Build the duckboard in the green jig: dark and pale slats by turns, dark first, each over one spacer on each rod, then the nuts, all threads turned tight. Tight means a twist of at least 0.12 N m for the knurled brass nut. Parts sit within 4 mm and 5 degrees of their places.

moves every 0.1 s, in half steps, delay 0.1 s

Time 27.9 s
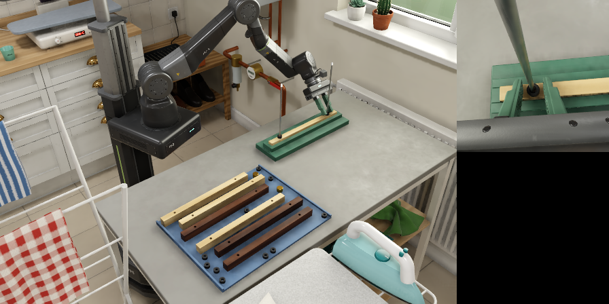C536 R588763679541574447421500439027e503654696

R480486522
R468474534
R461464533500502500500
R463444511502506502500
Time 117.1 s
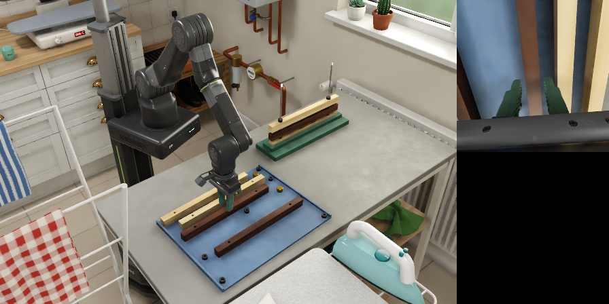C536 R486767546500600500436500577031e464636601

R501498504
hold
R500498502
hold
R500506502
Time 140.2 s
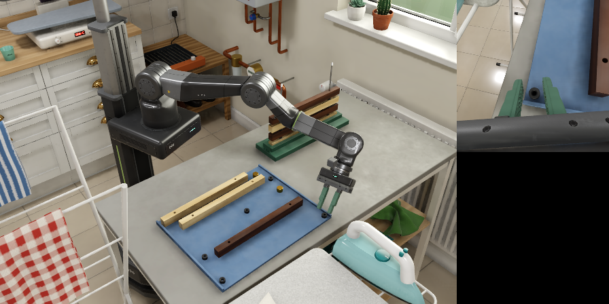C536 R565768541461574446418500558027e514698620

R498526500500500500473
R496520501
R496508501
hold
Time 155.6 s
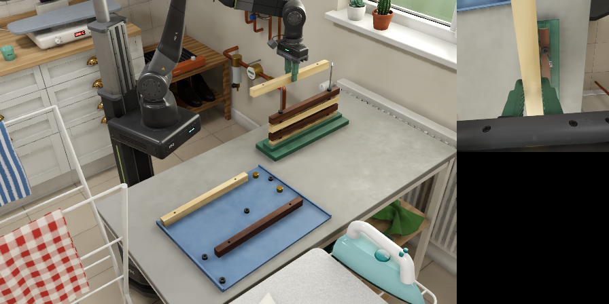C536 R546699641500600496439503579021e460612662

R559496579
R549502566500500498500
R536506551
R519512529
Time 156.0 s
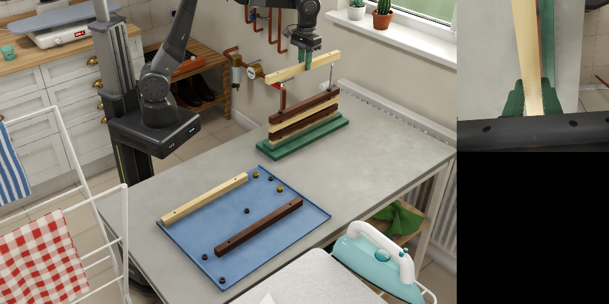C536 R559698657500600495439504579021e469616669

R506516513
R500508502
hold
hold
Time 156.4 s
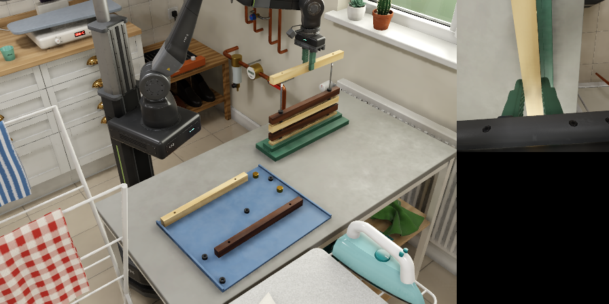C536 R562701662500600495439504579021e472618670

R496498499
hold
R496502499
R498504500
R498502500
hold
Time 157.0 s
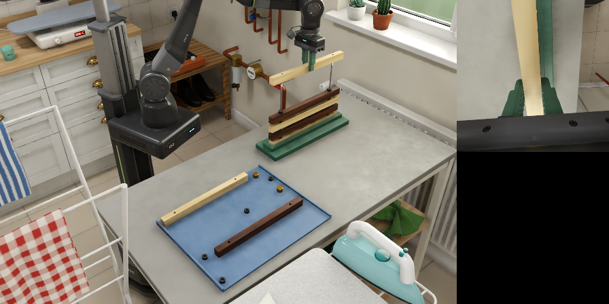C536 R562702661500600495439504579021e473618670

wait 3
R496498499
R493498497
hold
hold
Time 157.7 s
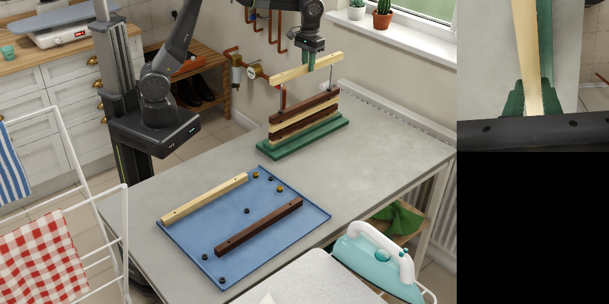C536 R562702661500600495439504579021e472618670

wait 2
R498500498
R498506498
R496510501
R496510501
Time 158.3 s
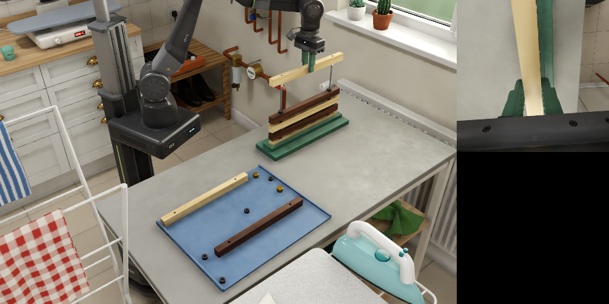C536 R562704661500600495439504579021e473619670

R496508501
R496508501
R498508500
R498508500
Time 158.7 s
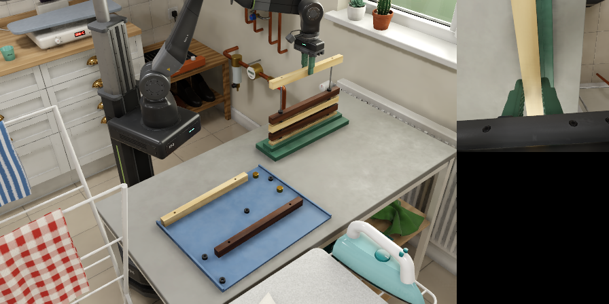C536 R562706662500600495439504579021e473619671

R496508499
R496510499
R498508498
R498504498
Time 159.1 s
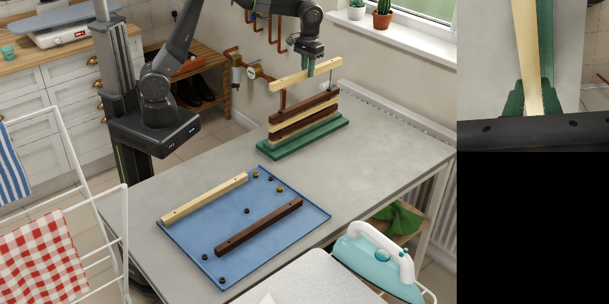C536 R562708661500600495439504579021e474619671

hold
R496496501
hold
hold
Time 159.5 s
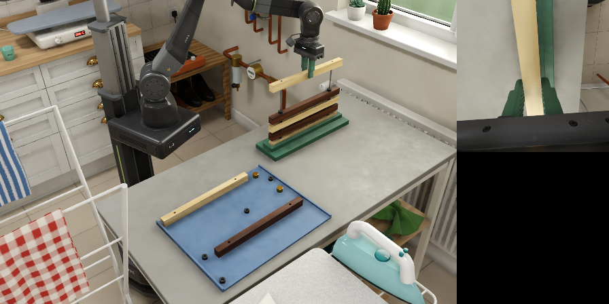C536 R562709661500600495439504579021e474619671

hold
R498510498502500500500
R497526496506500499500
R497550496506500501500
R496570499506500501500
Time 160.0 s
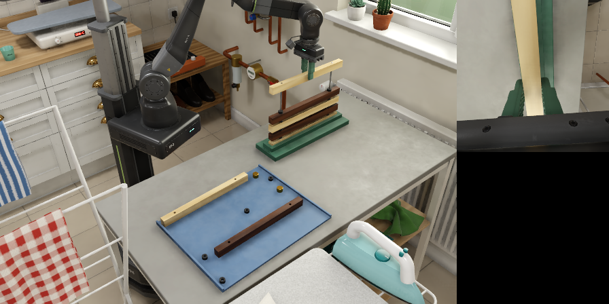C536 R562712661501600497439503579021e475620670

R498576500
R496568499502500500500
R496550499
R496530499500500500510
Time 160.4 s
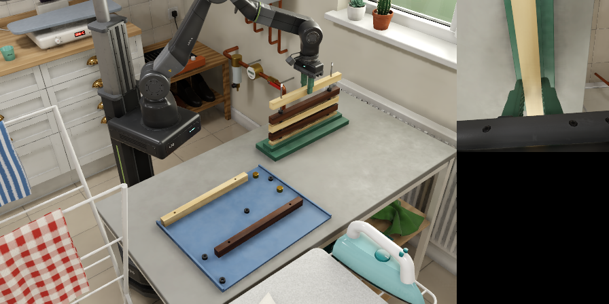C536 R562727661500600500439500579021e481624670

R496514501
R498506500
hold
hold
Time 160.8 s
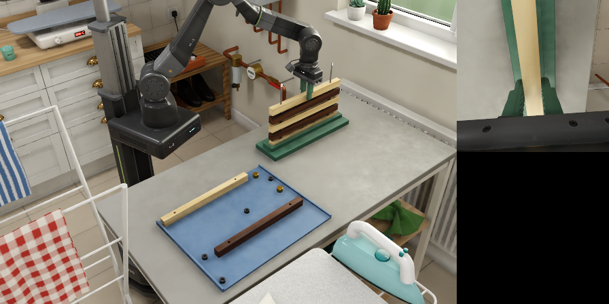C536 R562732661500600500439500579027e483626670

hold
hold
hold
R496484501
R496468499
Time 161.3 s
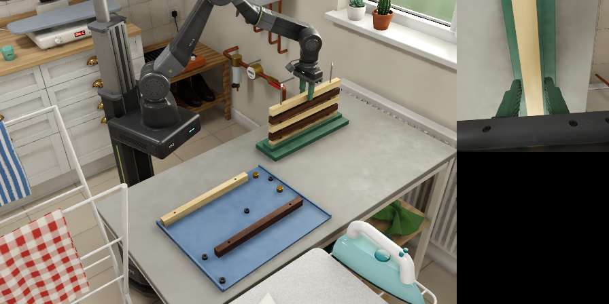C536 R562732661500600500439500579031e483626670

R492450491
R488440480
R476450456496498503500
R459472432495494507496
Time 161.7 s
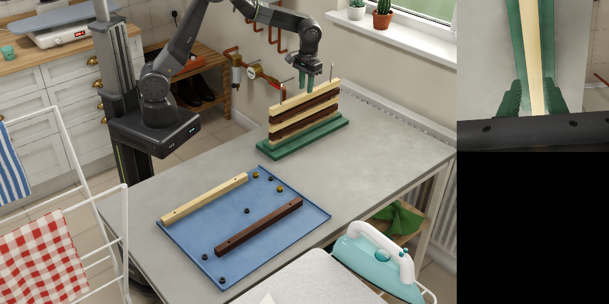C536 R559720656499600499438500579031e477621668

R450488414494490509500
R446496404492490510500
R444502402490488512500
R443506400488488512500
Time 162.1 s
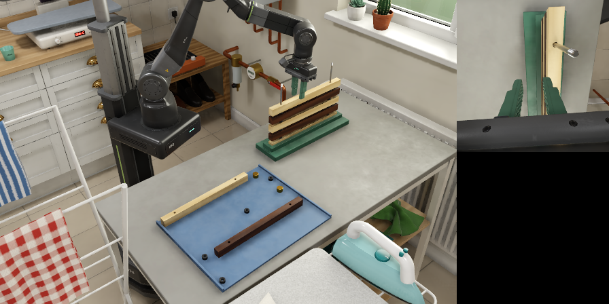C536 R550719639493600494433500575027e474619663

R443512400486486513500
R444518402484486513500
R444522404484486513500
R446524404484484513500
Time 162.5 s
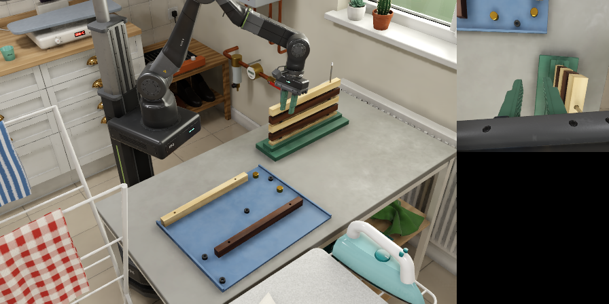C536 R538723618485597483426500567027e473618656

R446528404482484513500
R448534406482484513500
R449538408482484511500
R451542407482484511500
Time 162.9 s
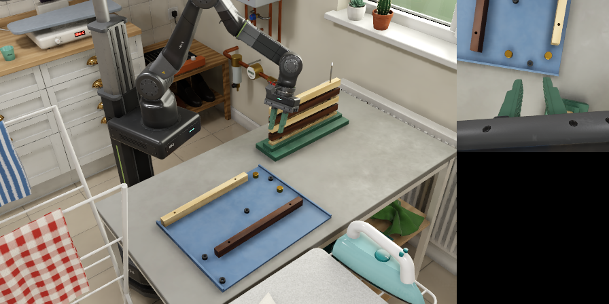C536 R527729597478593470419499558027e474620649

R451546409482484511500
R453548411481484509500
R454552415481484507500
R457554416481486507500
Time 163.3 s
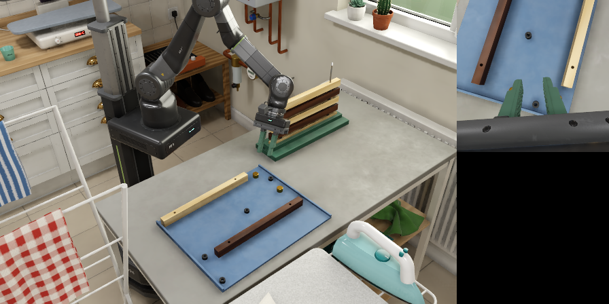C536 R517739578475586456412499548027e477624641

R457558418483486507500
R459562420485486507500
R460564422485488505500
R462564426486490502500
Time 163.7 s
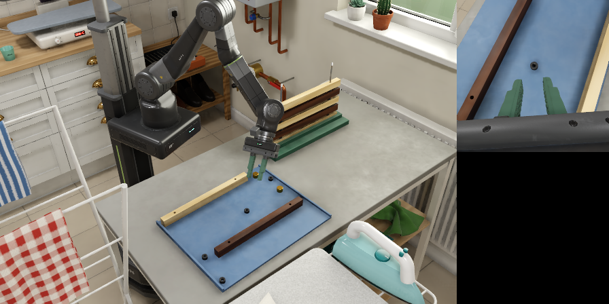C536 R508752560475579444408499540027e481631629

R469558439490492502500
R476550456492494501500
R486538476
R494526491
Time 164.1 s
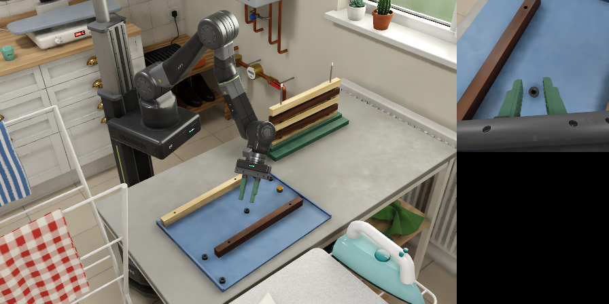C536 R502764548476574438406500535027e483641615

R498512498
hold
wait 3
R500500502
hold
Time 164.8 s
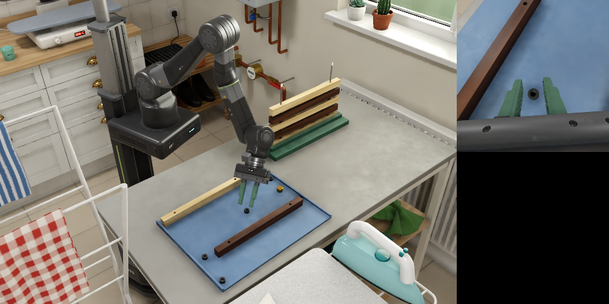C536 R502767547477574437406500535027e483643613

R500498502
R500498502
hold
hold
R498510502
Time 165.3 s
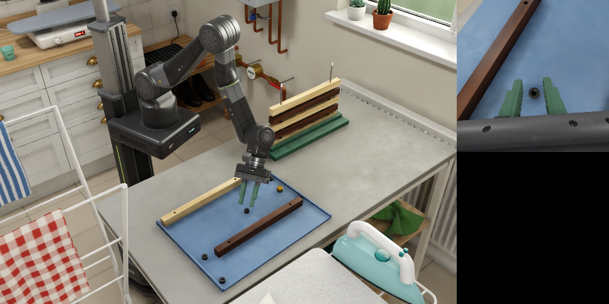C536 R502767547477574437406500535027e484643613

R498522502
R498530500
R500526500500500500473
R500518502
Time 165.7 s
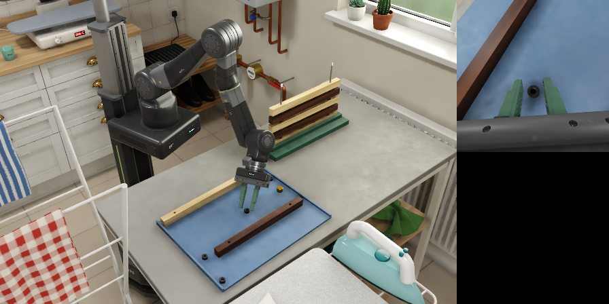C536 R502773547477574437406500535027e486647611

R498508502
R498502500
hold
hold
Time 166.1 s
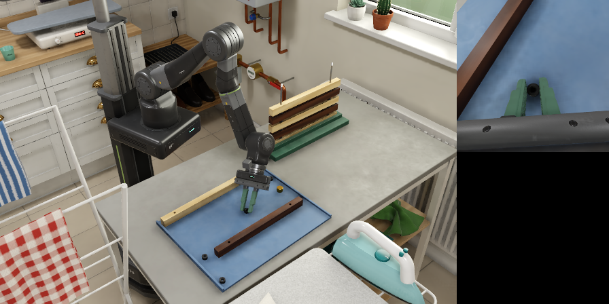C536 R502774547477574437406500535017e486648610

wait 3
R498486502
R501468504
R502442512500498500500
R506422523500496500500
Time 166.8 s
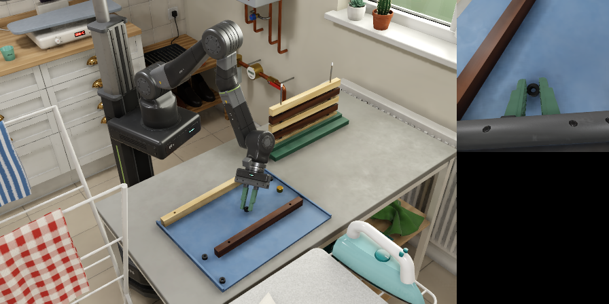C536 R502769548477575437406500535017e484643613

R514414544500492500500
R522420565500486500500
R526426579500482500500
R529430582500480500500
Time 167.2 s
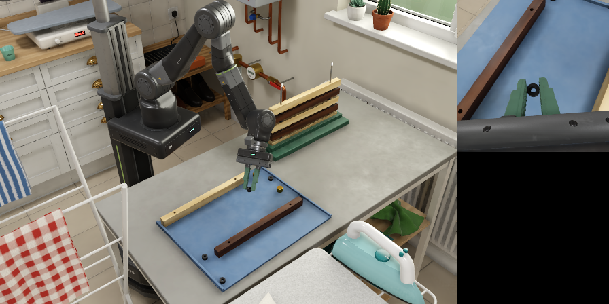C536 R505754556481575436404500528017e479633623

R531434584500478500500
R531434584500476500500
R529434584500474500500
R529434584500472500500
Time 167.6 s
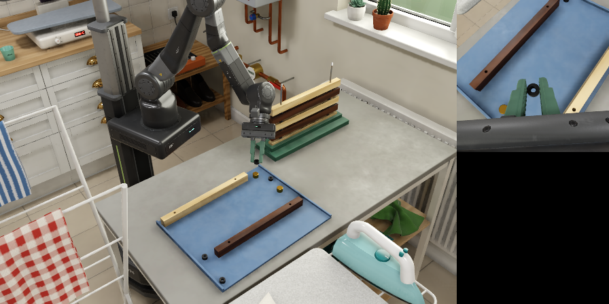C536 R512739574492574433401500512017e472621639

R531436584500472500500
R532438586500472500500
R532438588500472500500
R532438588502472500500
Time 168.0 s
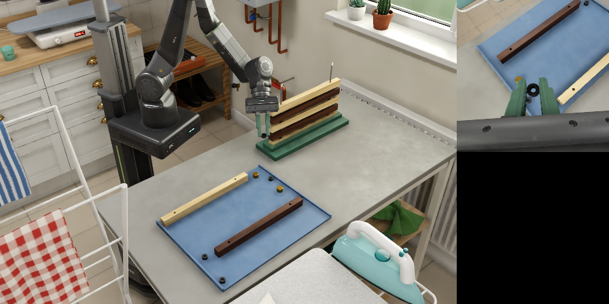C536 R519725593506574433400500491017e461613653

R532440590502474500500
R532442590500474500500
R533446592500476500500
R533448592500478500500
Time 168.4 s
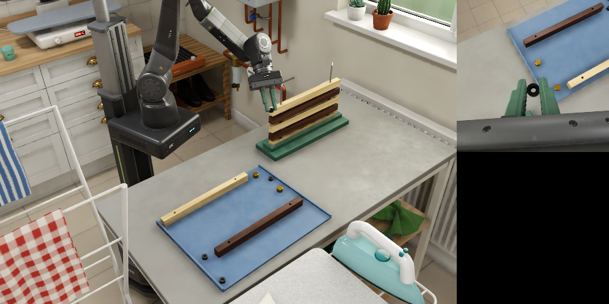C536 R527712612520574436404500471017e449608662

R532452590500480500500
R529456584502484500500
R525468569502488500500
R517480552500492500500
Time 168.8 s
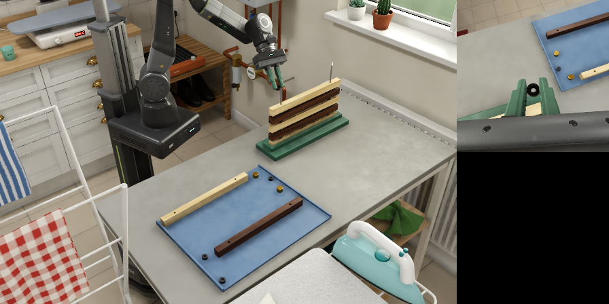C536 R534701634530574440410500456017e442606668

R510498531
R505510515
R501510504
hold
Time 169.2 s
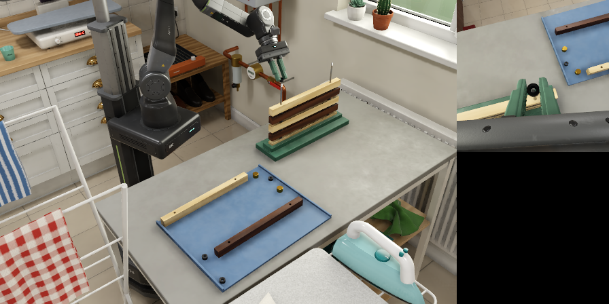C536 R537701640531574440411500454017e444606670

hold
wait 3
R498500498
R497500496
hold
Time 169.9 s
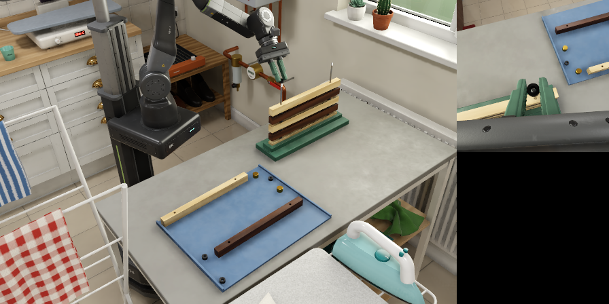C536 R537701640531574440411500454017e444606670

hold
hold
R500504498
R500510498
R500518498
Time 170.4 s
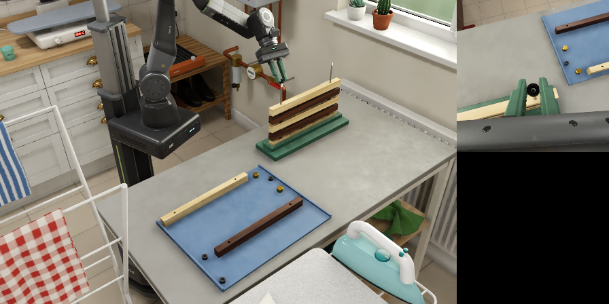C536 R537703640531574440411500454017e445606670

R500526498
R500550498
R498572500
R498576500
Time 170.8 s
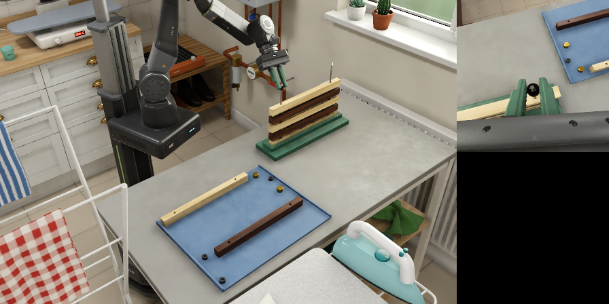C536 R537711639531574440411500454017e449608670

R498566498
R498546498
R498526500502500500510
R496514501
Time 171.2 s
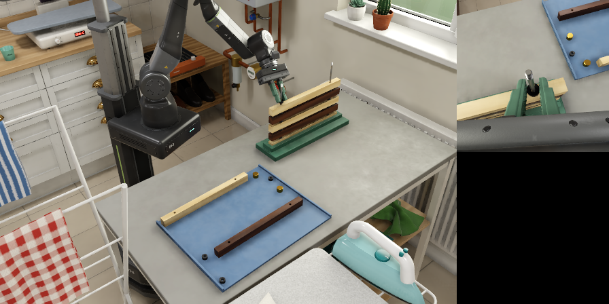C536 R537723639531574440411500454017e459611671

R498506498
hold
hold
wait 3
R492494512
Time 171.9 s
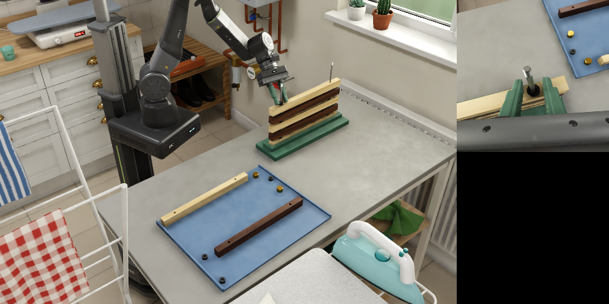C536 R537725639531574441411500454027e460612671

R484488523
R472478538
R463470543500502500500
R460470526500504500500
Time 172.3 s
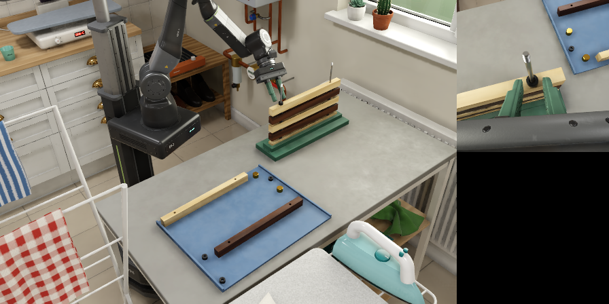C536 R534722644531574441411500454027e456610673

R461478497500506500500
R462490458500508500500
R465502427500512500500
R465514407500516500500
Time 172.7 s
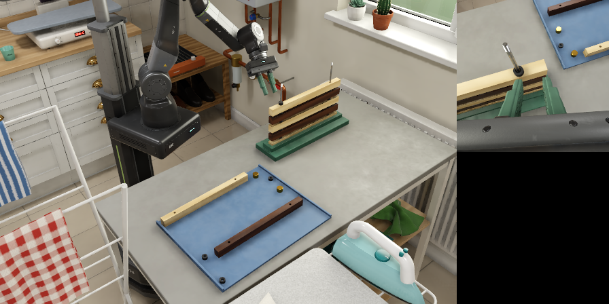C536 R526718644529574439409500458027e448607672

R465520399500518500500
R467522396500520500500
R469524396500520500500
R471526395500522500500
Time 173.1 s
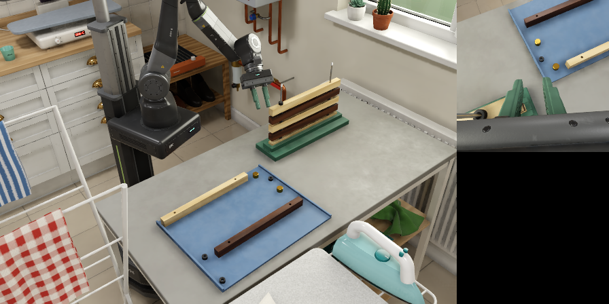C536 R519722623520574436405500470027e450608665

R471526395498524500500
R473526395498524500500
R473526395500526500500
R473528397500526500500
